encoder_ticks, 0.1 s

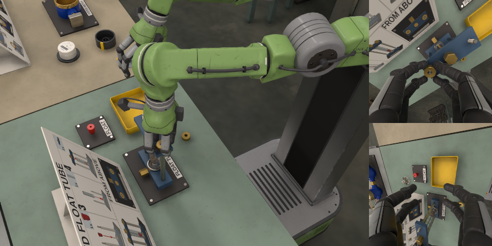R joints 0 -30 77 63 147 106 -34, 545 -200 201, 39 1 -92, -92 0 -39, 54, tips 18 -35 147, 18 35 147, -18 35 147, -18 -35 147. L joints -16 19 62 16 138 122 -156, 595 51 199, -1 0 -100, -64 -76 0, 11, tips 19 13 146, 18 -13 147, -18 -13 147, -18 13 146. Torso joints 847. Base. Camera 819 531 962, -31 -53 -79, -88 48 2
2053,1710,2929,2761,3722,3249,1661,54,18,-35,147,18,35,147,-18,35,147,-18,-35,147,1866,2266,2758,2233,3619,3431,274,11,19,13,146,18,-13,147,-18,-13,147,-18,13,146,847,0,0,2048

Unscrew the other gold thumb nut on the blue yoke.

2053,1710,2929,2760,3722,3249,1661,54,18,-34,146,18,35,146,-18,35,147,-18,-34,146,1866,2266,2758,2234,3619,3431,275,9,19,11,146,18,-11,147,-18,-11,147,-18,11,147,848,0,0,2048
